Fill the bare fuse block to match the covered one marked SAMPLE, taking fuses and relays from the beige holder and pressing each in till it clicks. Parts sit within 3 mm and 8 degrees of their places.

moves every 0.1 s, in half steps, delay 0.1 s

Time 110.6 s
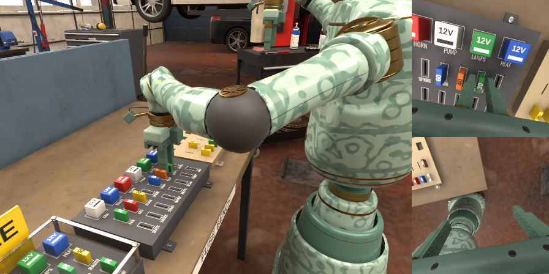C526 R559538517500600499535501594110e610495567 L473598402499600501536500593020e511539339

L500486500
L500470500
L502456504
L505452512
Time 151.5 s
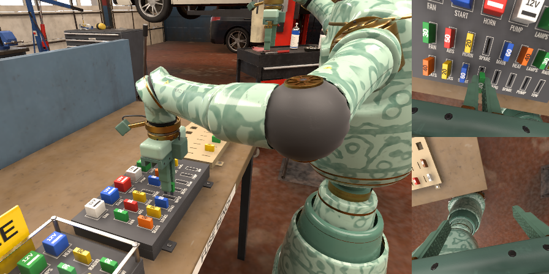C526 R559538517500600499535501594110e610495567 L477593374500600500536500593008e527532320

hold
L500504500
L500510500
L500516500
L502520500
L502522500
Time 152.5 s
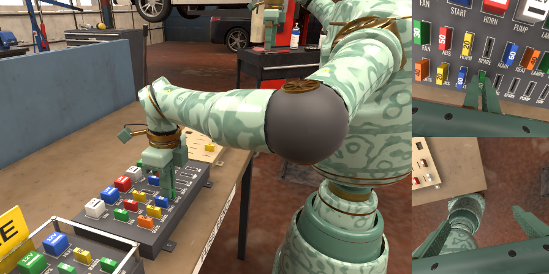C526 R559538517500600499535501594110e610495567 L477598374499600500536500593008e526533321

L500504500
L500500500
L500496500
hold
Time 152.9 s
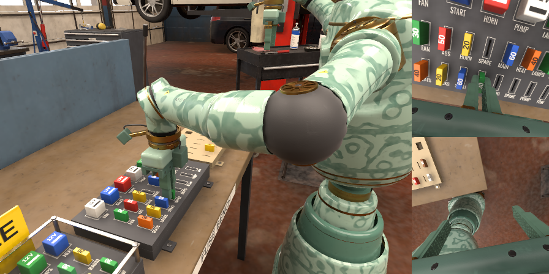C526 R559538517500600499535501594110e610495567 L477598374499600501536500593008e526533321

hold
L500498500500500500510
L500498500500500500512
hold
L502498500
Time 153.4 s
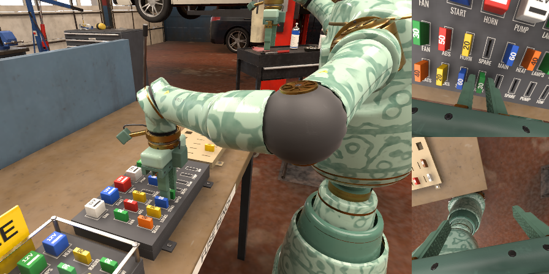C526 R559538517500600499535501594110e610495567 L477598374499600501536500593020e526533321

L502482500
L502466502
L504454508
L507452520
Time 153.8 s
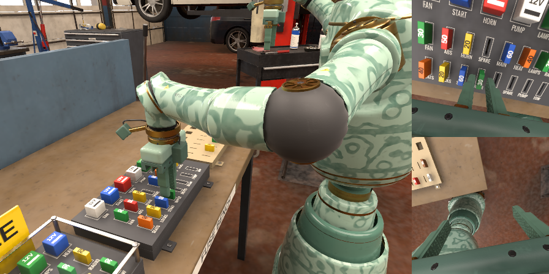C526 R559538517501600499535501594110e610495567 L477595374499600501536500593020e526532321

L518464547
L529478573
L534488592
L538496600
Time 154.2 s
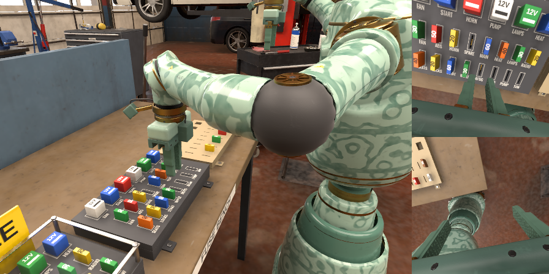C526 R559538517500600499535500594110e610495567 L481586384499600501536500593020e523532324

L540500602
L540500604
L540498604
L540498604
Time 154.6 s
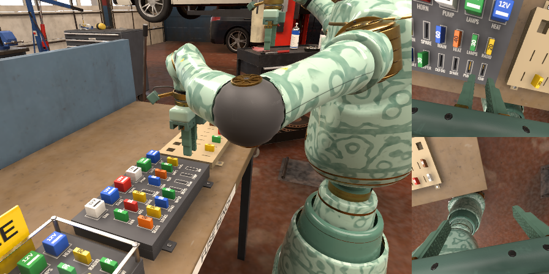C526 R559538517501600499535500594110e610495567 L488586402499600500536500593020e512535336

L540498602
L540498602
L540500602
L538500604
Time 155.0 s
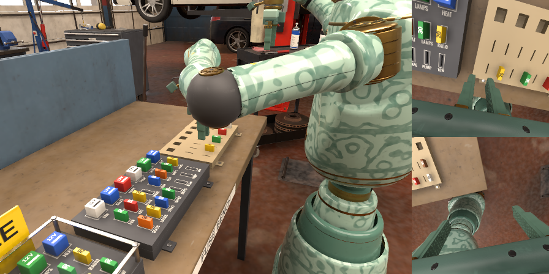C526 R559538517501600499535500594110e610495567 L498586427500600500536500593020e502535355

L538500604
L540500602e489506606
L538506598
L534516590
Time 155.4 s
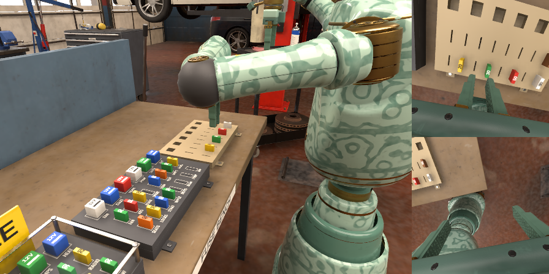C526 R559538517501600499535500594110e610495567 L505586447500600500536500593020e497535378

L527528571
L518536549
L509536524
L504530506
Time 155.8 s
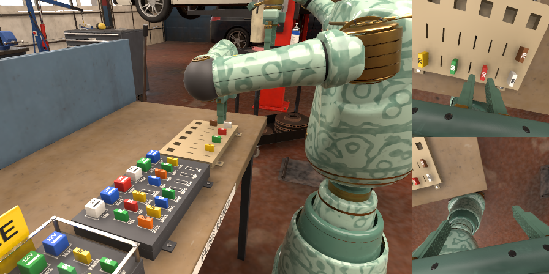C526 R559538517501600499535501594110e610495567 L512590464500600500536500593020e499538394

L500516498
L500504498
hold
hold
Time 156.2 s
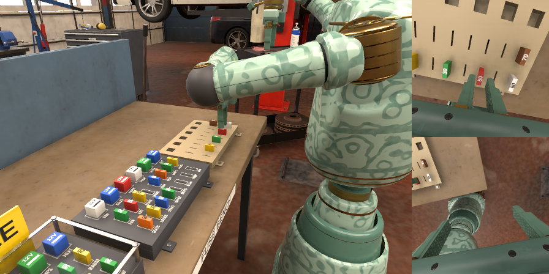C526 R559538517500600499535501594110e610495567 L513595466500600500536500593020e500541395

L500508498
L500516498
L500522498
L500524500e506524498
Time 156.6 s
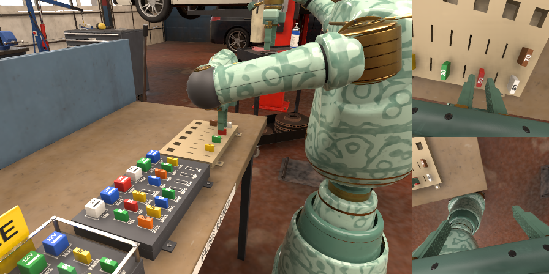C526 R559538517500600499535501594110e610495567 L512598466500600501536499593020e500543394

L500520500
L500512500
L500506500
hold
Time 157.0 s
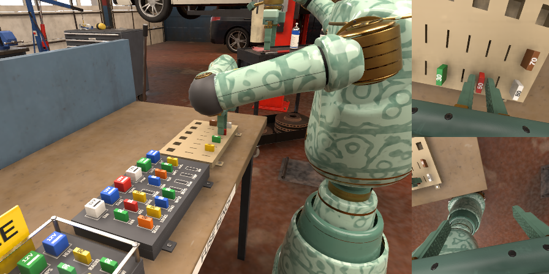C526 R559538517500600499535501594110e610495567 L512602466500600500536500593020e501546394

hold
L502498498500500500480
hold
hold
hold
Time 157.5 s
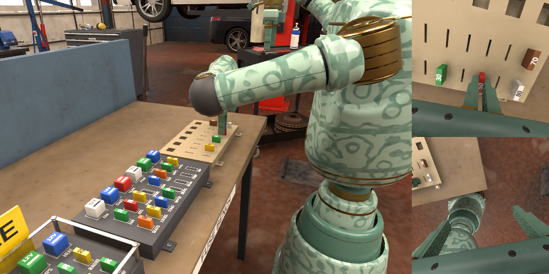C526 R559538517500600499535501594110e610495567 L512602466500600500536500593008e501546394

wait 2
L500484500
L500466500
L498446496
L496434490
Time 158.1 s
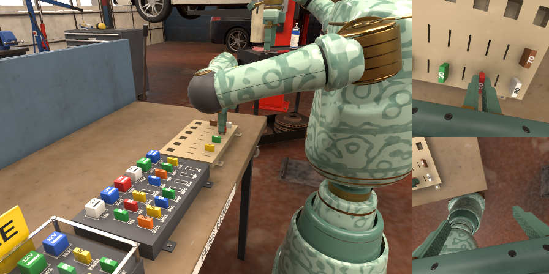C526 R559538517501600499535501594110e610495567 L512600466500600501536499593008e500544394

L489438472
L482452451
L473470427e493486428
L468484409e498498408
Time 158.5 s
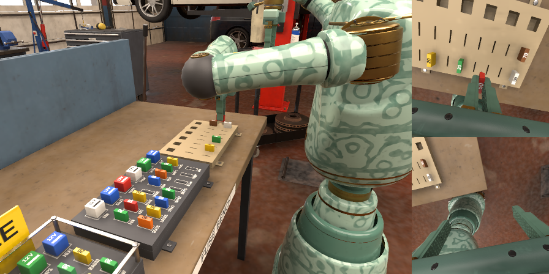C526 R559538517500600499535501594110e610495567 L510586460500600501536499593008e498535388

L464496400e506502400
L464500400e514502401
L464500400
L464502398
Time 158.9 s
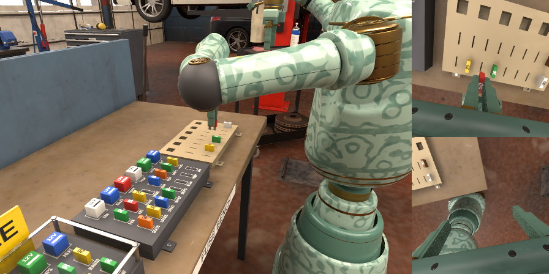C526 R559538517500600499535501594110e610495567 L503584443500600501536499593008e499535368

L462500398
L464502400
L464502400
L464500400
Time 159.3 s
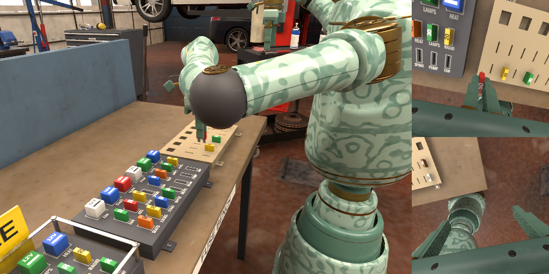C526 R559538517500600499535501594110e610495567 L494584419500600501536499593008e505534347

L464500400
L464500400
L464504404
L468510413
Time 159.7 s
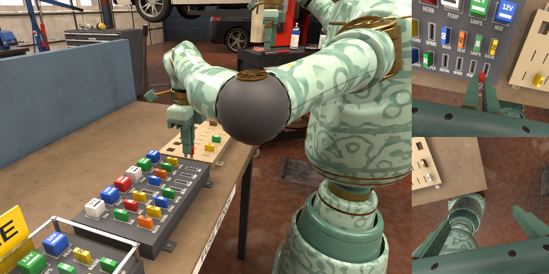C526 R559538517500600499535501594110e610495567 L487584401500600501536499593008e516532331

L475522431
L484532451
L491532474
L497526488
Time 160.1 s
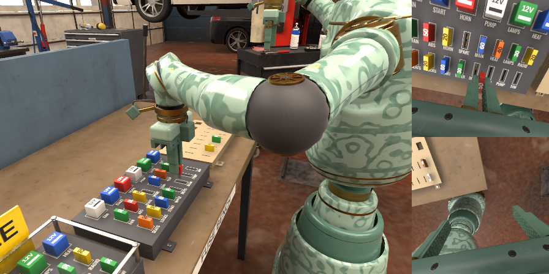C526 R559538517500600499535501594110e610495567 L481589383500600501536499593008e523532324

L500514496
L502504500
hold
hold
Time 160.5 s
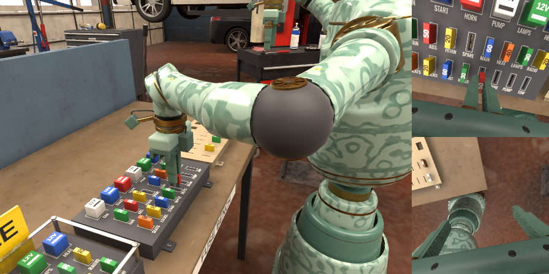C526 R559538517500600499535501594110e610495567 L480593381500600500536500593008e524533323

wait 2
L500506500
L502512500
L502516500
L502520500
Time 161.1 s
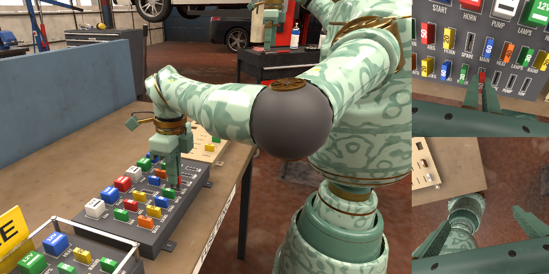C526 R559538517500600499535501594110e610495567 L480594381500600500536500593008e523533323

L500522500
L502524500
L502522500
L502520500
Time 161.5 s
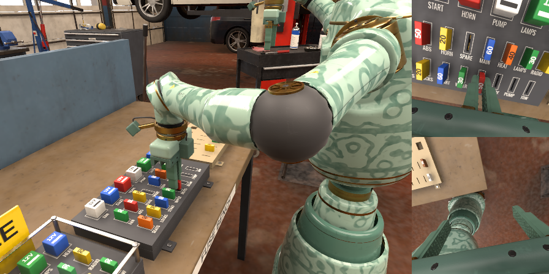C526 R559538517500600499535501594110e610494567 L480597381499600500536500593008e523534324

L502508500
L502502500
L502498500
L502496500
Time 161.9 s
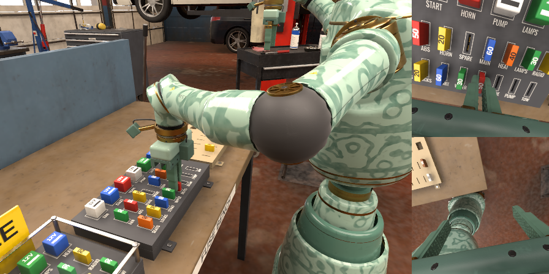C526 R559539517501600499535501594110e610495567 L480598381499600500536500593008e523534324

hold
hold
L502498500500500500510
L502498500500500500512
hold
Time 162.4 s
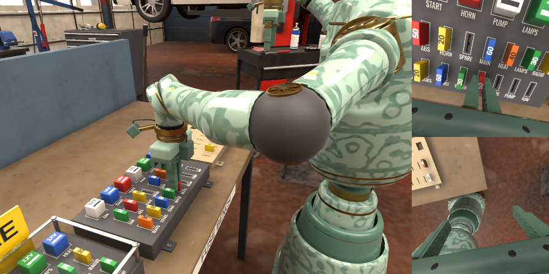C526 R559538517500600499535501594110e610495567 L480598381499600500536500593013e523534324

L500498500
L500484500
L500468500
L502456504
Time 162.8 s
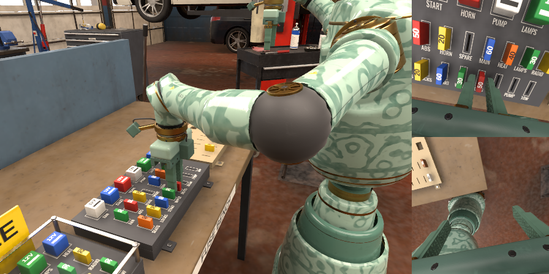C526 R559538517501600499535501594110e610495567 L480596382500600501536500593020e523534323

L507452514
L514460539
L523474565
L530488585
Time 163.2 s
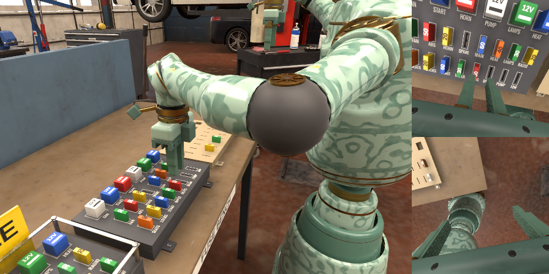C526 R559538517500600499535501594110e610495567 L482587385499600501536500593020e522532325

L536496596
L538498600
L538498600
L538500600
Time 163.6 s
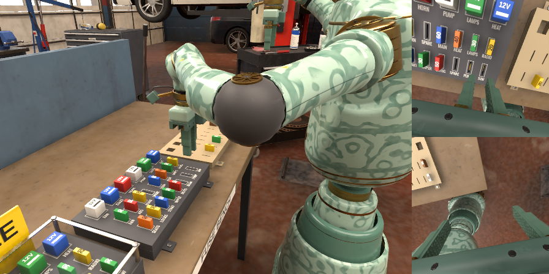C526 R559538517501600499535500594110e610495567 L489586405499600500536500593020e512534336

L538504598
L536508594
L532516585e473520577
L525528565
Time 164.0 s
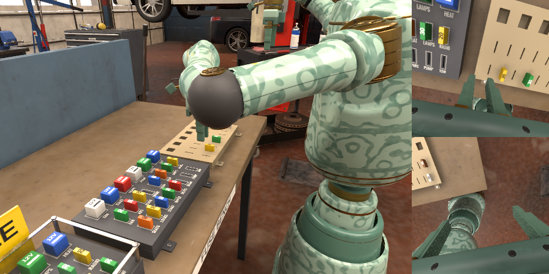C526 R559538517501600499535500594110e610494567 L496586423500600500536500593020e503535354

L518536543
L509534520
L504526506
L502516498
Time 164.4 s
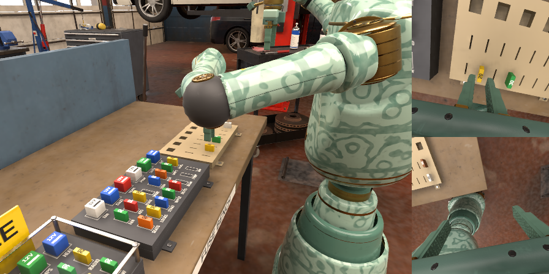C526 R559538517501600499535501594110e610495567 L501593436500600500536500593020e501541364

hold
hold
hold
L500506500
L498516500
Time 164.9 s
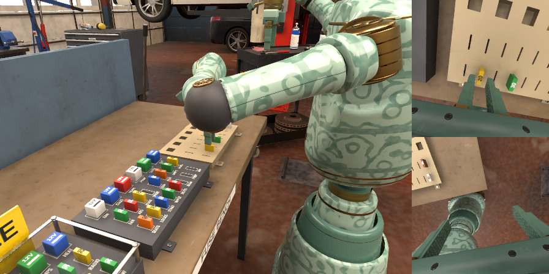C526 R559538517500600499535501594110e610495567 L501596436500600500536500593020e501542363

L500522500
L502522500
L502518498
L500512498
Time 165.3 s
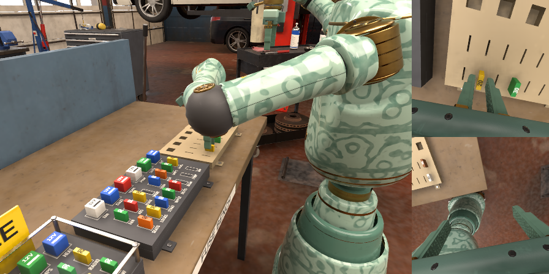C526 R559538517500600499535501594110e610495567 L501600436500600500536500593020e502545364

L500506500
hold
hold
L500500500500500500480
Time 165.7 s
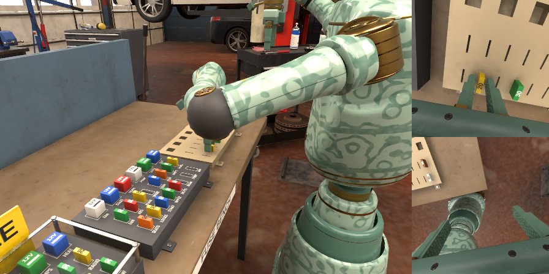C526 R559538517500600499535501594110e610495567 L501602436500600500536500593020e502546364

hold
hold
hold
L502498498
hold
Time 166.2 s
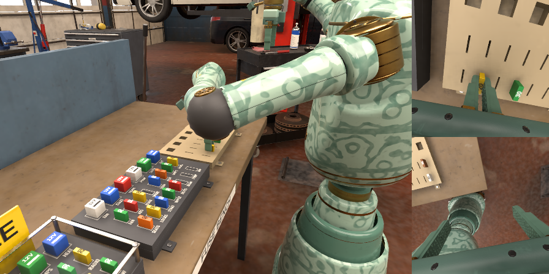C526 R559538517500600499535501594110e610495567 L501602436500600500536500593008e502546364

hold
hold
L500484500
L500466500
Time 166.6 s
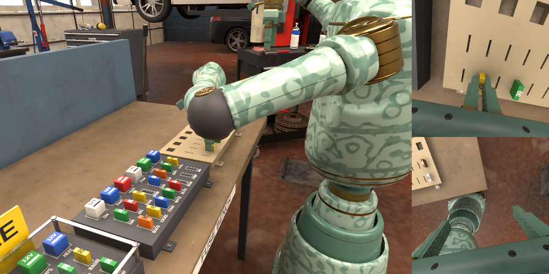C526 R559538517500600499535501594110e610495567 L501602436500600500536500593008e502546363

L498448498
L498438492
L491440476
L484452455e508474458
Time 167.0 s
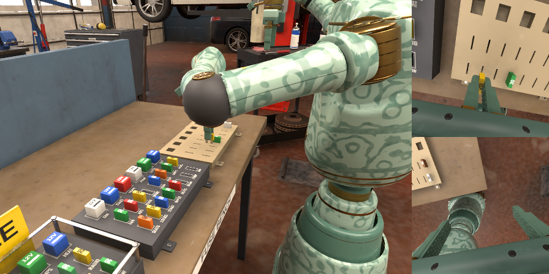C526 R559538517500600499535501594110e610495567 L500590435499600501536500593008e501539363

L475470431
L468484415
L466492406
L466498406
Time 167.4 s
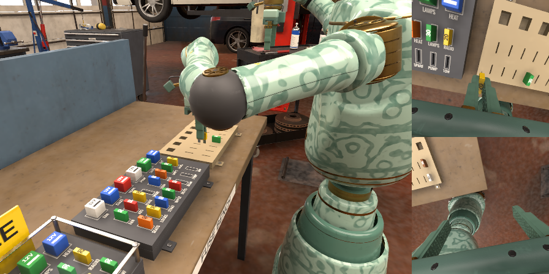C526 R559538517500600499535501594110e610495567 L494584419500600501536499593008e504535350

L468506411
L470512417
L477522435
L484532455
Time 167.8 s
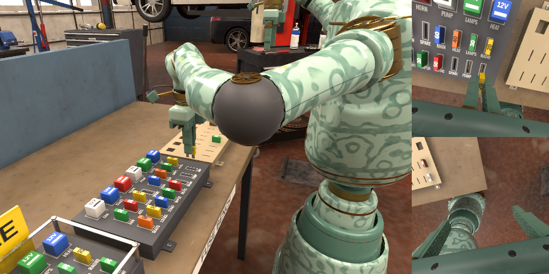C526 R559538517500600499535501594110e610495567 L487586401500600501536499593008e513534335

L491532476
L496526490500500500500
L500514496
hold
